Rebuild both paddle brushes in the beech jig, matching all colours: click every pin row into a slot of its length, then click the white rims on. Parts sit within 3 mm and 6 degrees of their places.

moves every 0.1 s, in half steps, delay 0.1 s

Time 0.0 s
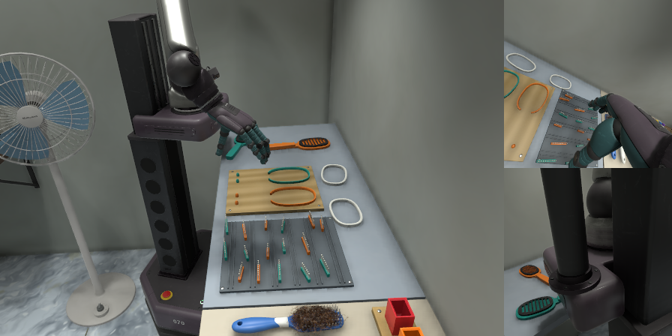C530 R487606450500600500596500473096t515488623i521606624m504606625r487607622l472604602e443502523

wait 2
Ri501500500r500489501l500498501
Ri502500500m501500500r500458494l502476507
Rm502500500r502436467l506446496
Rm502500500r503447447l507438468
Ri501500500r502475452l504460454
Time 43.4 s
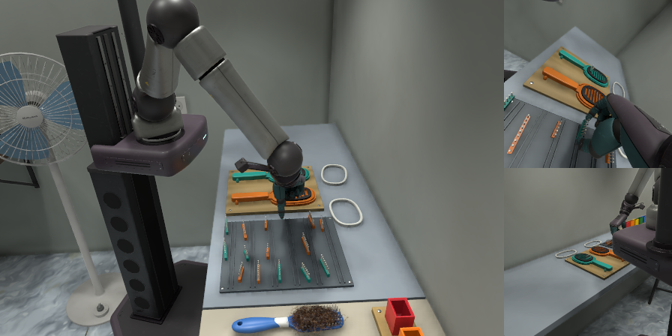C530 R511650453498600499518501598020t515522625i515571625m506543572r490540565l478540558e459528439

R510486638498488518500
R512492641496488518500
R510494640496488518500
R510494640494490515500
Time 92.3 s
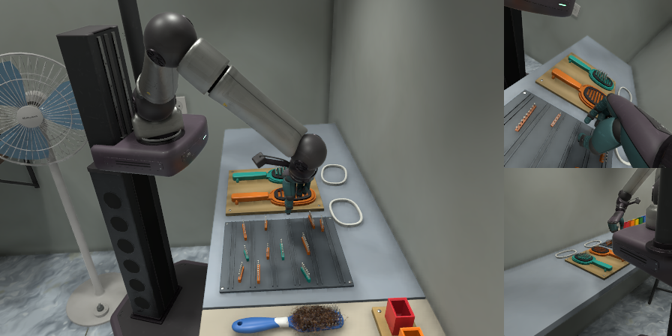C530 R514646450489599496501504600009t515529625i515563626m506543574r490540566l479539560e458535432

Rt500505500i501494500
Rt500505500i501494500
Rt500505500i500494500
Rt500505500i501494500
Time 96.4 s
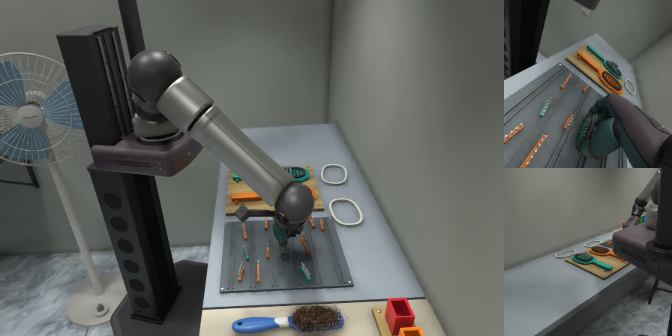C530 R508658424500600500498500600027t515517625i515576625m506543572r490541564l479539558e451549421

R498500502
hold
Rt500502499
R500486502
R499464504
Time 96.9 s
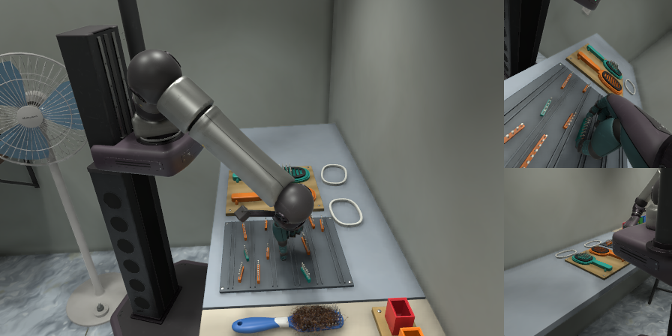C530 R508658424500600500498500600027t515518625i515576626m506543572r490541564l479539558e451549421

R505446525498500502500
R512438560497500506500
R519448599497500510500
R526466624495502511500
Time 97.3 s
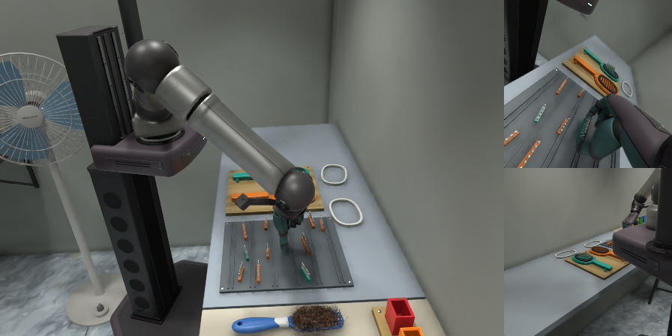C530 R509651427499600499498501600027t515517624i515576626m506543572r490541564l479539558e450543424

R529482637495502511500
R530492641495502511500
R528494641496500512500
R528494641496502512500
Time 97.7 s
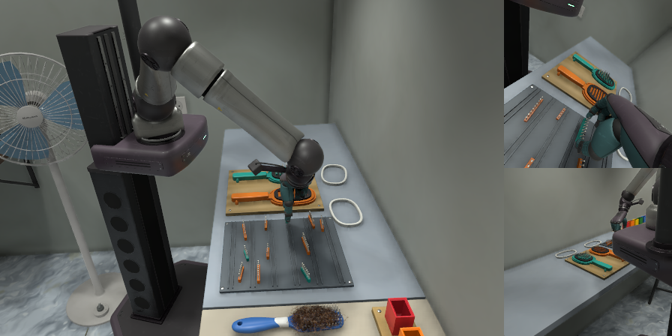C530 R514647448492600496499504600027t515517624i515576626m506543572r490541564l479539558e457536431

R528494641496502512500
R528496641495502511500
R529496639495502511500
R528496641496502512500
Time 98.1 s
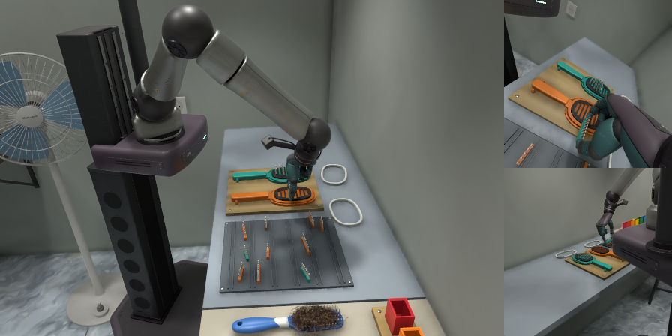C530 R518646472485599494499506600027t515517624i515576626m506543572r490541564l479539558e467533440

R530496639497502510500
R528498641497500510500
R525504632497500510500
R519514619497502508500
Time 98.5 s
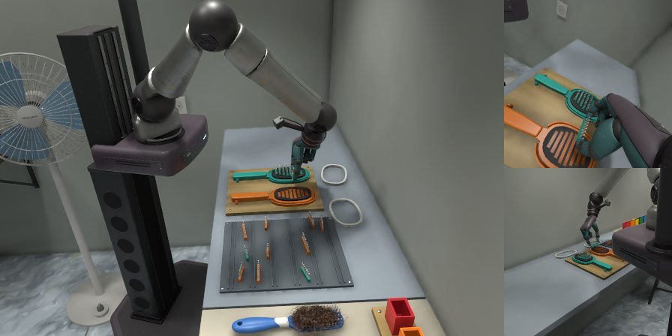C530 R523645495478597491500509600027t515517624i515576626m506543572r490541564l479539558e479533450

R508526592499502506500
R499534556
R495532526
R495520507
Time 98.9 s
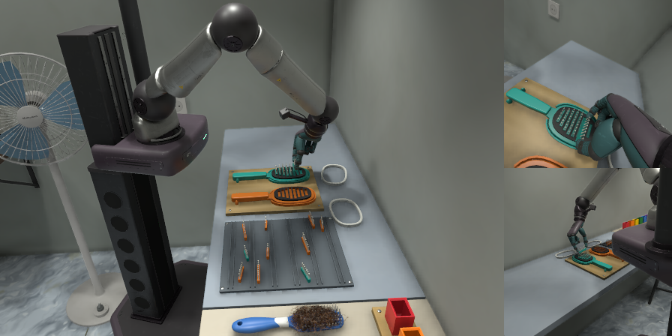C530 R526649513474596490500511599027t515517624i515576626m506543572r490541564l479539558e488536458

hold
hold
hold
hold
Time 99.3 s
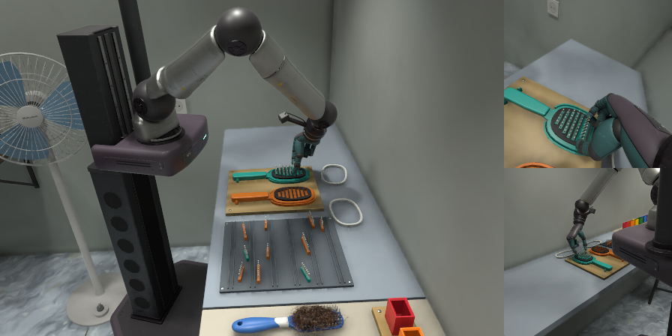C530 R525652514474596490500510599027t515517624i515576626m506543572r490541564l479539558e489538459

hold
R498498498
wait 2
R500500500
R503504504
R505506507
R505506507500500498500
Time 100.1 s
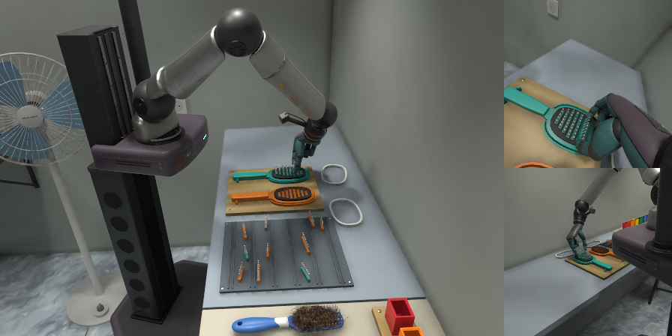C530 R526652514474596490500510599027t515517624i515576626m506543572r490541564l479539558e489538459

R498504502504498484500
R488504496510496471500
R481504491515496460500
R481504491518498458500
